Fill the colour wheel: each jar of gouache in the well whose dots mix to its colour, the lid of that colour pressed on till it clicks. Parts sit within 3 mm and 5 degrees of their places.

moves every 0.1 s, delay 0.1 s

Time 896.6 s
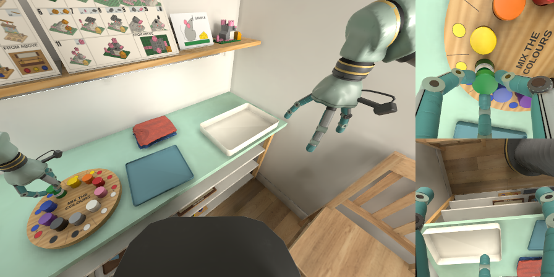C544 R574567329500600500400500499142t500418647i571541647m429541647e624534287 L349631317500600500599500488030t500524646i520489646m480488646e354556249

L500512499
L500509499
L500507499
hold
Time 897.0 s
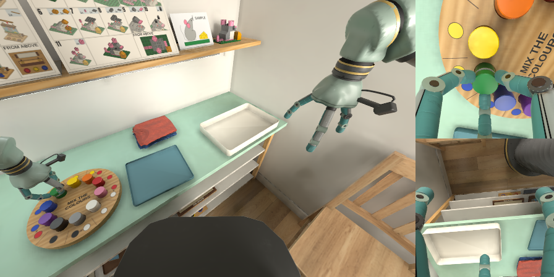C544 R574567329500600500400500499142t500418647i571541647m429541647e625534287 L349636317500600500599500488030t500524646i520489646m480488646e355557250

hold
hold
L501505499t500481492i476512486m523515486
L501511499t500468482i463521470m537523470
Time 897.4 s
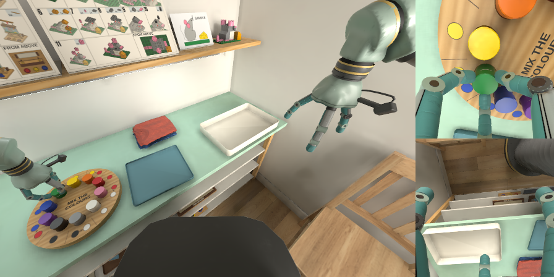C544 R574567329500600500400500499142t500418647i571541647m429541647e624534287 L349637317500600500599500488030t500524646i520489646m480488646e355557250

L500514498t500460472i455525455m544527454
L500516498t500460471m545526454
Lt500460471i457526457m546525456
L499513497
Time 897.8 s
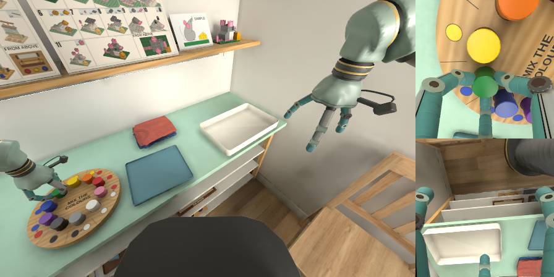C544 R574568330500600500400500499142t500418647i571541647m429541647e624534287 L348639318500600501599500488028t500522644i517488644m479489644e354558251

hold
hold
L499505498
L499499498t500470481i464523471m538521470
L499498499t500489495i485509493m515509493
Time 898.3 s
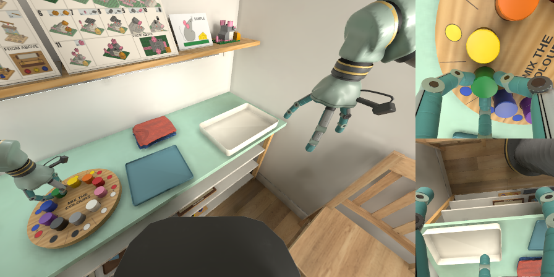C544 R574568330500600500400500499142t500418647i571541647m429541647e623534288 L348638318499600500599501489028t500521644i518487644m480489644e354558251

Lt500501500i499500500m500501500
Lt500501500i501499500m499499500
Lt500502500i502498500m499499500
L501500498t500502500i502498500m498498500
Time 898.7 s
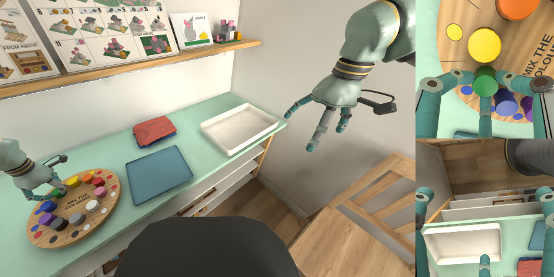C544 R574567329500600500400500499142t500418647i571541647m429541647e624534287 L349638318500600500599500488033t500525645i520487645m477488645e355558251

Lt500510501i510495501m491494501
Lt500513501i511495501m491494501
Lt500509501i509496501
hold
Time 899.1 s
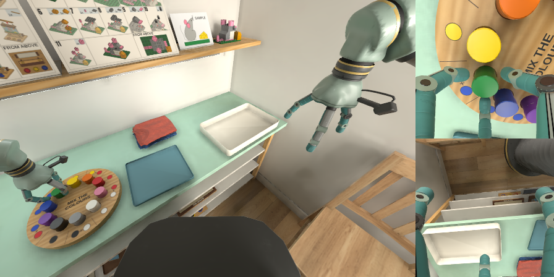C544 R574567329500600500400500499142t500418647i571541647m429541647e625534287 L349638317500600500599500488053t500535646i529482646m470483646e355558250

L501496499t500500501i502500501
L501486497
L503475493
L507472475
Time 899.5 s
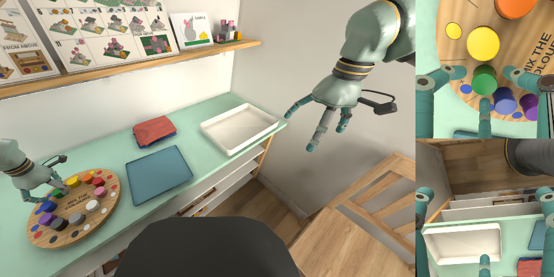C544 R574567329500600500400500499142t500418647i571541647m429541647e625534287 L349636317500600500599500488057t500537647i532482646m468482646e355558250

L513477456
L517483440e497497441
Re499501501 L519485435e500501437
L518483435e504504437
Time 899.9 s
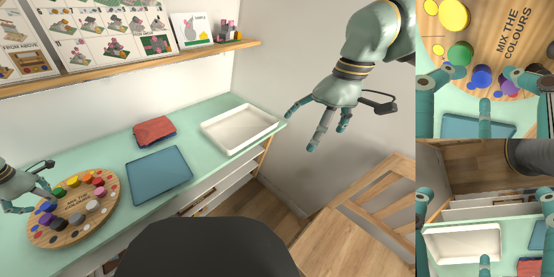C544 R574567329500600500400500499142t500418647i571541647m429541647e625533287 L353628303499600500599501488057t500537647i532482647m468482646e353555236

L518480438500500499500
L518477439
L518475439
L518473439
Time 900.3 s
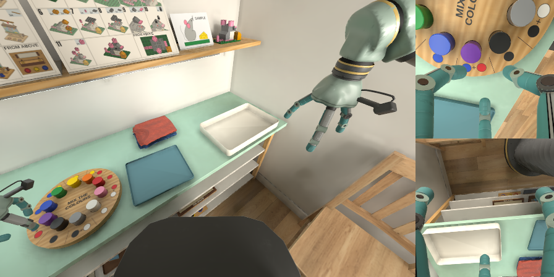C544 R574567330500600500400500499142t500418647i571541647m429541647e624533287 L359622281500600501599500488057t500537647i532482647m468482646e355556213

L518472439e522494442
Re499500501 L518472440e526494443
L517472441e530493444
L517473442e533490447
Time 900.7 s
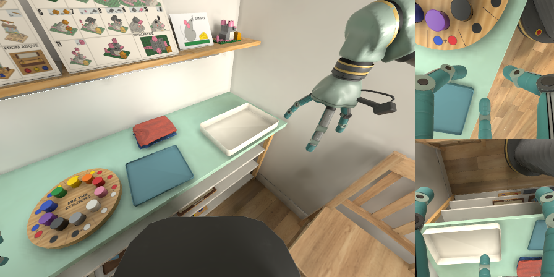C544 R574567330500600500400500499142t500418647i571541647m429541647e624533287 L365613260500600501599500488057t500537647i532482647m468482646e363554192

L516474445
L513478455
L510485466
L505491481
